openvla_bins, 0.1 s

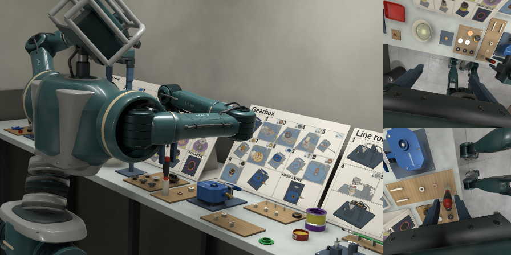R -77 100 1921, -5 98 21, -74 10 -66, 35. L -245 -148 2056, -5 98 20, 64 19 -74, 110. Base. Camera 1416, 5 -98 -20

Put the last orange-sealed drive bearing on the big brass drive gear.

133 120 128 129 107 124 66 128 128 128 128 128 128 255 128 128 128
